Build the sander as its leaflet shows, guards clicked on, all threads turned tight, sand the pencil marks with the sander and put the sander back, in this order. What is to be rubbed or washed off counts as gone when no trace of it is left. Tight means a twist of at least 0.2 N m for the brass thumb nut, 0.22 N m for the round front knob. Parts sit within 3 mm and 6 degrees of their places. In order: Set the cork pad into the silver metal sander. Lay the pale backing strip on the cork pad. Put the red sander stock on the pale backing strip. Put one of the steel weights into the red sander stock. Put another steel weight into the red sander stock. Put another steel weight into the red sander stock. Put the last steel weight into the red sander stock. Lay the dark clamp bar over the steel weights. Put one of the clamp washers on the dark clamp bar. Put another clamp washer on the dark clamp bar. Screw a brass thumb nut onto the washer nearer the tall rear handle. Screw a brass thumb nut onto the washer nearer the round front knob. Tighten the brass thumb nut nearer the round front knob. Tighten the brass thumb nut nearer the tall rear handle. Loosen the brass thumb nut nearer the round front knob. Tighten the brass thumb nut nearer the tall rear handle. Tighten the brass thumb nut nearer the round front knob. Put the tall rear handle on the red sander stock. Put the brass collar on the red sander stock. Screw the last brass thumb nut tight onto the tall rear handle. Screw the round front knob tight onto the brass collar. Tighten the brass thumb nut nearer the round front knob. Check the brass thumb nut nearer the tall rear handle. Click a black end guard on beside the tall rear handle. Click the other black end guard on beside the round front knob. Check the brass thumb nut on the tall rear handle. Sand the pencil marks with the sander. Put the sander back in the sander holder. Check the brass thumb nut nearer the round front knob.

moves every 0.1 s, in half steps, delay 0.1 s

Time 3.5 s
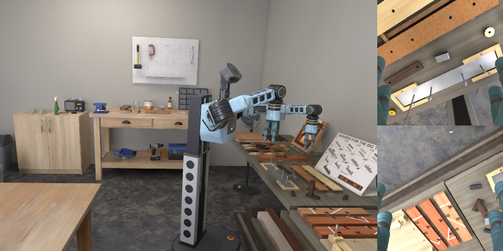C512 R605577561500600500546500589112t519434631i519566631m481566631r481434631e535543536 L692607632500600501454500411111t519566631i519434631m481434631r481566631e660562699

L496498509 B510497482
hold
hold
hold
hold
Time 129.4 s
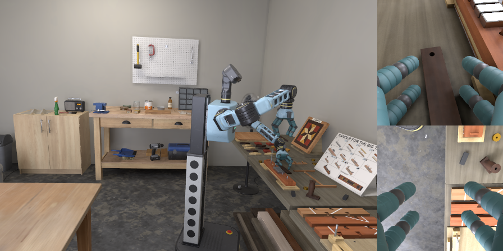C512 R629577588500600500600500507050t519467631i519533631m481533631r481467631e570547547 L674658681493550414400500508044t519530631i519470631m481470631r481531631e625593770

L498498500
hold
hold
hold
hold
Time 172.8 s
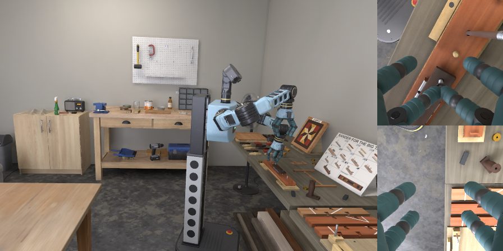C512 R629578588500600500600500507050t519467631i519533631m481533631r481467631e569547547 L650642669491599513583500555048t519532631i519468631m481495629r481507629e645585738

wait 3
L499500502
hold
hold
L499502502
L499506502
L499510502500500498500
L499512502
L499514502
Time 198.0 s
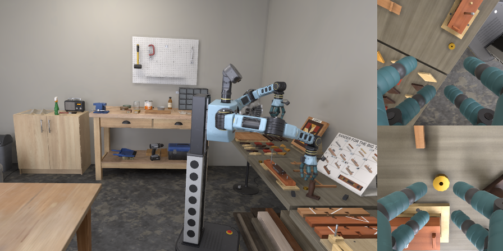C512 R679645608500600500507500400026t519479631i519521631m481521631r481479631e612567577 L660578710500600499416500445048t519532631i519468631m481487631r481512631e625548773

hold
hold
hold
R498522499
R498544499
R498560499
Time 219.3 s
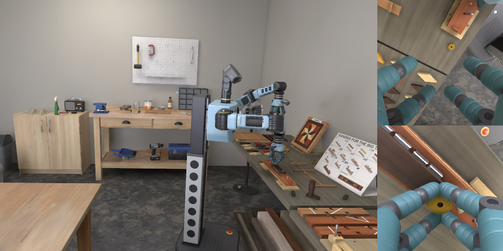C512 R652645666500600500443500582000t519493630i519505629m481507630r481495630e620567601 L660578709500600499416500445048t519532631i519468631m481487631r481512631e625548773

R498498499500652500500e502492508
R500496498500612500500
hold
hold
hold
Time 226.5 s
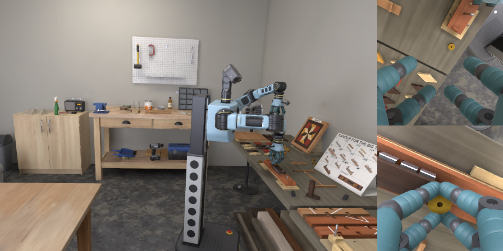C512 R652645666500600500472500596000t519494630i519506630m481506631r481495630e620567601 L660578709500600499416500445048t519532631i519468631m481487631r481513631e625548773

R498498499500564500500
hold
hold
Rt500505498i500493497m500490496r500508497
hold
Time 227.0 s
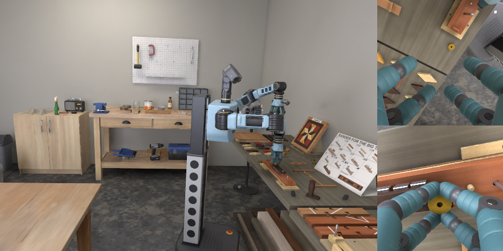C512 R652645666500600500510500599000t519494630i519506630m481506631r481495631e620566601 L660578709500600499416500445048t519532631i519468631m481487631r481512631e625548773

hold
R498498499502486500500t499504498i500494497m500491496r500507497
R498498499502468500500t499499499i500500499m500498498r500501498
R498498499500428500500t499493500i500506500m500505499r500494499e500500502
R500498498500392500500t500492501i500508501m500508500r500492500
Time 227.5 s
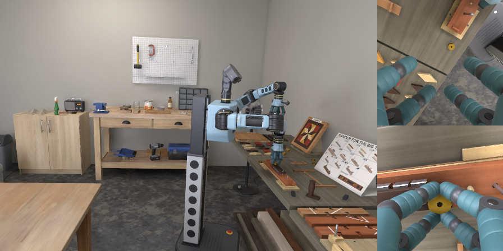C512 R652645666500600500495500600000t519492630i519507630m481507631r481493631e620566600 L660578709500600499416500445048t519532631i519468631m481487631r481512631e625548773

R498498499500364500500t500493501i500508501
R498500499500352500500i500505501r500495501
R498500499500348500500
R498500499500348500500
R498498500500346500500
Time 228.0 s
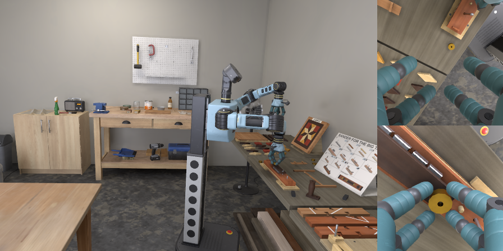C512 R652645666500600500415500552013t519485631i519515631m481514631r481486631e620567600 L660578709500600499416500445048t519532631i519468631m481487631r481512631e625548773

R498498500500346498500
R498498500501346498500
R498498499501346498500
R498498499500346500500
R497500497500346500500
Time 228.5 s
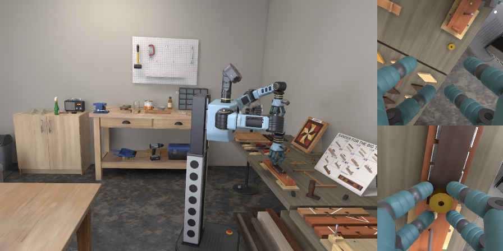C512 R652645666500600500412500452013t519485631i519515631m481514631r481486631e620568600 L660578709500600499416500445048t519532631i519468631m481487631r481512631e625548773

R498500499500346500500
R498500499500346500500
R498498499500346500500
R498498499500346500500
R498498499502346500500
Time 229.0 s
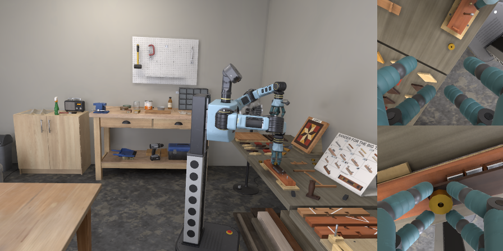C512 R652645666500600500499500400013t519485631i519515631m481514631r481486631e620569600 L660578709500600499416500445048t519532631i519468631m481487631r481513631e625548773

R498498499502346500500
R498498499502346500500
R498498499502346500500
R498500499500346500500
R498500499500346498500
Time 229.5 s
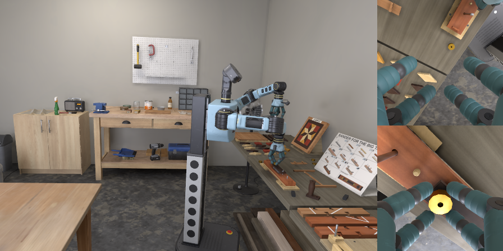C512 R652645666500600500586500450013t519485631i519515631m481514631r481486631e620570600 L660578709500600499416500445048t519532631i519468631m481487631r481512631e625548773

R498500499500346498500
R498498499500346500500
R498498499500346500500
R498498499500354500500
R498500499500394500500
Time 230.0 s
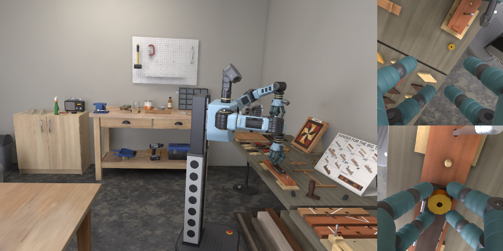C512 R652645666500600500587500550013t519485631i519515631m481514631r481486631e620570600 L660578709500600499416500445048t519532631i519468631m481487631r481512631e625548773

R498500499500438500500
hold
hold
hold
hold
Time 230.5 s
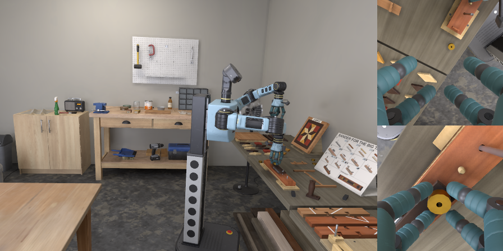C512 R652645666500600500570500571013t519485631i519515631m481514631r481486631e620570600 L660578709500600499416500445048t519532631i519468631m481487631r481513631e625548773

hold
R498498499500514500500t500505500i500494500m500494500r500505500e501494504
R498498499500532500500
R498498499500572500500t500505500m500494500r500505500
R500498498500608500500t500505500i500494500m500494500r500506500
R500498498500636500500t500505500i500494500m500495500r500501500
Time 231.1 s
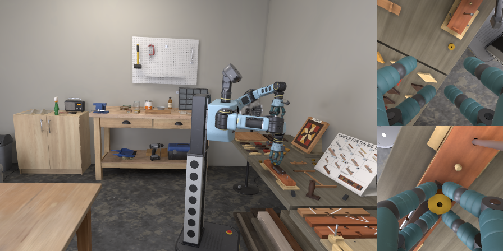C512 R652645666500600500589500546002t519490631i519509631m481509632r481491631e620569600 L660578709500600499416500445048t519532631i519468631m481487631r481512631e625548773

R498500499500648500500t500505500m500499500
R498500499500652500500t500504498i500494497m500493497r500506497
R498500499500654500500t500508496i500489494m500488494r500513495
R498498499500654498500t500510495i500486492m500484492r500516493
R498498499500654498500r500514494
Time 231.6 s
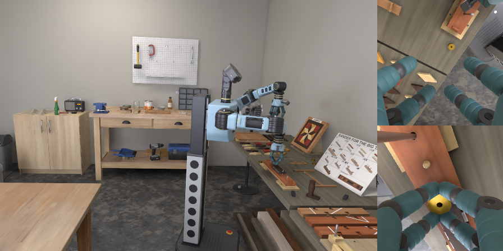C512 R652645666499600500586500448000t519493631i519505631m481506631r481494630e620570600 L660578709500600499416500445048t519532631i519468631m481487631r481513631e625548773

R498498499500654498500i500487494e500490502
R498498499502654500500
R498498500502654500500
R498498499500654500500
R498498499500654500500
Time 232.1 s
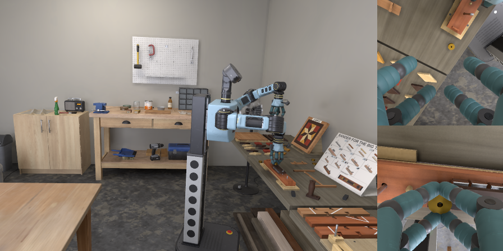C512 R652645666500600500497500400000t519494631i519505631m481506631r481495631e620568600 L660578709500600499416500445048t519532631i519468631m481487631r481512631e625548773

R498498499500654500500
R498498499500654500500
R498498499500654500500
R498498499500654500500
R498498500500654500500
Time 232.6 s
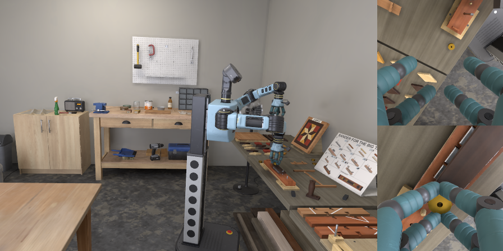C512 R652645666500600500412500453000t519494631i519505631m481506631r481495631e620568600 L660578709500600499416500445048t519532631i519468631m481487631r481513631e625548773

R500498500500654500500
R500498498500654500500
R498498499500654500500
R498498499500654500500e501494504
R498498499500654500500
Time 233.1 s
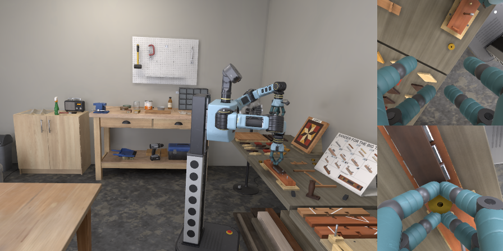C512 R652645666500600500415500553000t519494631i519505631m481506631r481495631e620568600 L660578709500600499416500445048t519532631i519468631m481487631r481512631e625548773

R498498499500654500500
R498498499500654500500
R498498499500646500500
R498498499502608500500
R498498499502562500500
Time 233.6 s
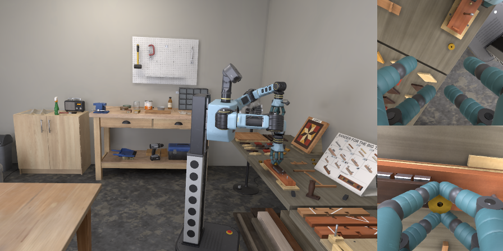C512 R652645666500600500498500600000t519494631i519505631m481506631r481495631e620567601 L660578709500600499416500445048t519532631i519468631m481487631r481512631e625548773

hold
Rt500508497i500489495m500487494r500511495
Rt500506497i500491495m500489495r500509496
hold
Rt500503499i500496498m500494498r500504499
Rt499500500i500501500m500500499r500499500
Rt500488500i500513500m500512499r500488500
Ri500512500m500511499r500488500
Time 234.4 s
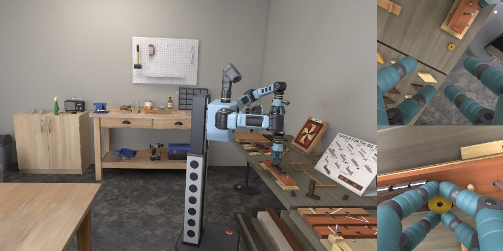C512 R652645666500600500510500600000t519493631i519506631m481507632r481494631e620567600 L660578709500600499416500445048t519532631i519468631m481487631r481512631e625548773

Ri500511500r500489500
hold
Ri500502500r500498500
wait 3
R498492499t500497500i500503500m500503500r500497500
R498482499
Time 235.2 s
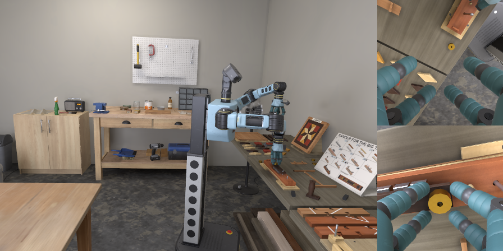C512 R652645666500600500510500600020t519481631i519518631m481518631r481482631e620566600 L660578709500600499416500445048t519532631i519468631m481487631r481513631e625548773

R498468499m500503500
R498454499
R498432500
R492414508500498500500
R467404535500488502500e496446517
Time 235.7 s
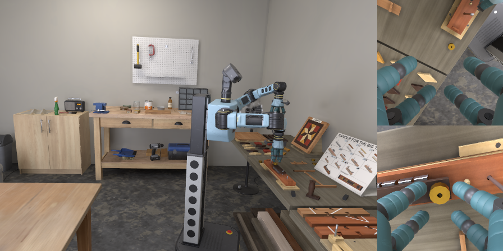C512 R652637666501600500510500600026t519479631i519521631m481521631r481479631e620562599 L660578709500600499416500445048t519532631i519468631m481487631r481512631e625548773

R443406561499478502500e497448538
R433424572499474502500e499462546
R441444562498476500500
R461468541
hold
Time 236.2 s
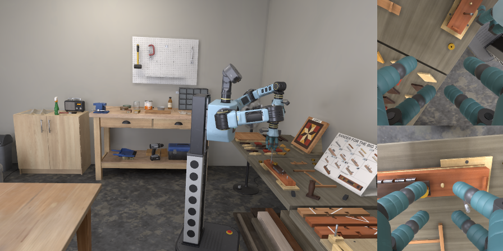C512 R643621677500600500496501600026t519479631i519521631m481521631r481479631e620554606 L659578710500600499416500445048t519532631i519468631m481487631r481512631e625548773

hold
hold
R496498499
hold
B499504500
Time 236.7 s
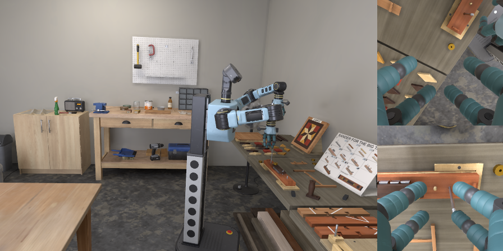C512 R641620679500600500494500600026t519479631i519521631m481521631r481479631e620554607 L660578709500600499416500445048t519532631i519468631m481487631r481513631e625548773

B495515501
B491529501
B487540501
B486545502
B487543502
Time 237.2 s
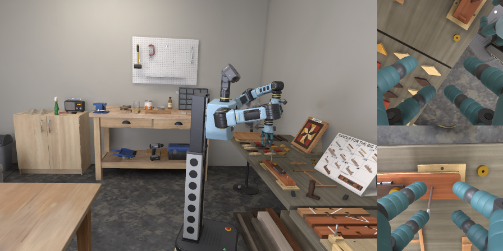C512 R640620695500600500494500600026t519479631i519521631m481521631r481479631e619554623 L658578726500600499416500445048t519532631i519468631m481487631r481512631e623548789

B490533501
B494518500
hold
hold
hold
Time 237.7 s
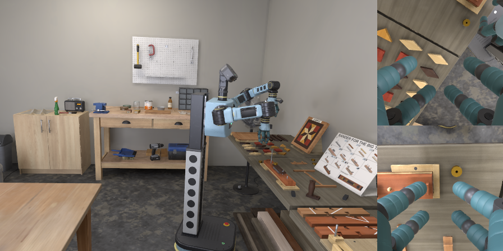C512 R639620704500600500494500600026t519479631i519521631m481521631r481479631e618554631 L658578734500600500416500445048t519532631i519468631m481487631r481512631e623547798

hold
hold
hold
hold
hold
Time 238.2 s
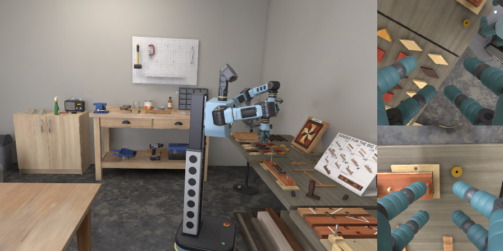C512 R639620705500600500494500600026t519479631i519521631m481521631r481479631e618554632 L658578736500600499417500445048t519532631i519468631m481487631r481513631e623548799

hold
hold
R499504502
R499530513
R502562526
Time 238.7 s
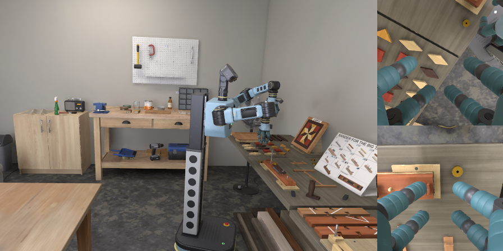C512 R640621705500600500494500600026t519479631i519521631m481521631r481479631e618554633 L658578735500600499417500445048t519532631i519468631m481487631r481512631e623548799

R507598544
R509618553
R507614552
R504592542
R502558526
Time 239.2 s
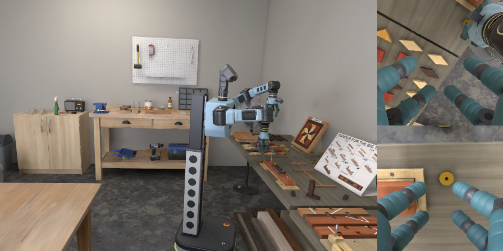C512 R641642714499600499494501600026t519479631i519521631m481521631r481479631e619566645 L658578735500600499417500445048t519532631i519468631m481487631r481512631e623548799

hold
hold
hold
hold
R497520497502498500500
R497542497
